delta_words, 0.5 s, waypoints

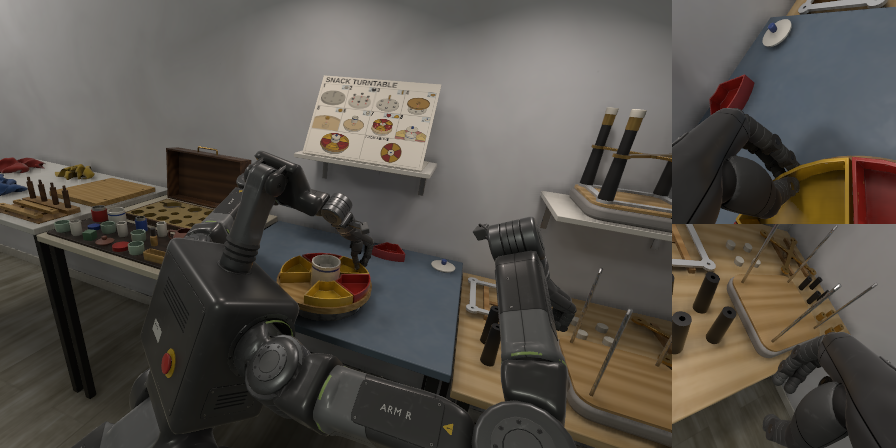R 400 401 545, 0 100 0, 97 0 25, 29, tips 15 24 124, 24 69 125, 6 69 125, -10 41 66, -21 40 59. L 116 520 978, -2 100 -4, -78 -4 -62, 0, tips 15 -39 124, 24 -51 125, 6 -52 124, -10 -43 55, -22 -41 51. Base. Camera 594, 3 37 93, 100 -8 0

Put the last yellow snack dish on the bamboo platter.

R right 0t500499500i500500500m500500500r500500500l500500500 L down 2 tipaway 0 open 2t500503500i500497500m500498500r500500500l501501501 B500500500
